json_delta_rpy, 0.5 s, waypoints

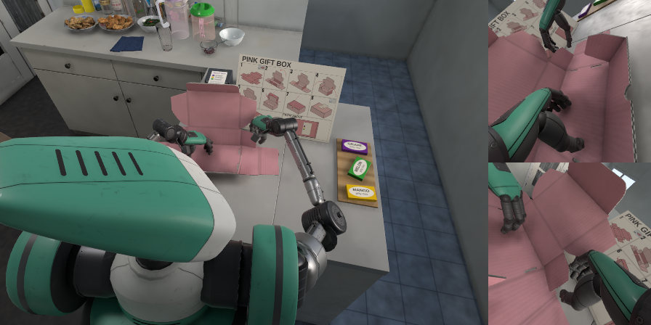R 689 -164 859, 19 8 -98, 80 56 20, 30, tips 15 24 124, 20 70 126, 4 69 125, -12 70 122, -28 72 109. L 603 55 817, 1 0 -100, -66 75 0, 70, tips 15 -4 125, 21 -89 125, 4 -90 125, -13 -90 122, -28 -92 108. Base. Camera -133 -155 1672, 64 3 -76, 7 -100 2

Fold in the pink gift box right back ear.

{"right": {"position": {"x": -34.1, "y": 70.1, "z": -4.4}, "rotation": {"roll": -0.8, "pitch": 0.7, "yaw": -8.9}, "thumb": {"thumb_x": 0.0, "thumb_y": -0.2, "thumb_z": 0.0}, "index": {"index_x": 0.3, "index_y": -0.1, "index_z": 0.2}, "little": {"little_x": 0.0, "little_y": 0.0, "little_z": 0.1}}, "left": {"position": {"x": -1.2, "y": 0.9, "z": -7.8}, "rotation": {"roll": -0.4, "pitch": 0.1, "yaw": 0.1}, "grip": 0.55, "thumb": {"thumb_x": 0.3, "thumb_y": -7.4, "thumb_z": 0.0}, "index": {"index_x": 0.0, "index_y": 4.6, "index_z": 0.0}, "middle": {"middle_x": -0.1, "middle_y": 2.4, "middle_z": 0.0}, "ring": {"ring_x": 0.0, "ring_y": -0.2, "ring_z": 0.0}, "little": {"little_x": 0.1, "little_y": 0.0, "little_z": 0.2}}, "base": {"forward": 0.1, "left": -0.2, "turn_left": 0.0}}
